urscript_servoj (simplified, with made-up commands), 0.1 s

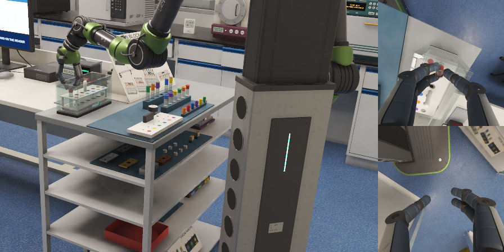R joints 1 -26 85 -1 -99 -1, 151 -223 713, 0 0 -100, 100 0 0, 39, tips 0 -29 145, 12 28 147, -12 28 147. L joints 28 22 81 -22 -71 -145, 560 523 974, -3 -3 -100, 46 88 -4, 5, tips 0 12 145, 12 -11 147, -12 -9 146. Torso joints 758. Base. Camera -1176 649 1435, 89 -32 -33, -31 -95 7
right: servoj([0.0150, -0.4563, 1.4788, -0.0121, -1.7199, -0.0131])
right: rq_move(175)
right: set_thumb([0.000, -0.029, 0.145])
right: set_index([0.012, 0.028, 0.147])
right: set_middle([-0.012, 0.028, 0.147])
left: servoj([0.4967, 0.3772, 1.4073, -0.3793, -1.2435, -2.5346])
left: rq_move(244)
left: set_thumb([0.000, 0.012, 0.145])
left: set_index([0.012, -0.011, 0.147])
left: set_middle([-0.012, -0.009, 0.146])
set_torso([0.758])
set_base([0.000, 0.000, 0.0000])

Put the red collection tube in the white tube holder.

right: set_thumb([0.000, -0.029, 0.146])
left: servoj([0.4967, 0.3767, 1.4083, -0.3795, -1.2437, -2.5348])
left: rq_move(255)
left: set_thumb([0.000, 0.006, 0.142])
left: set_index([0.012, -0.007, 0.145])
left: set_middle([-0.012, -0.005, 0.145])
set_base([0.000, 0.000, -0.0004])
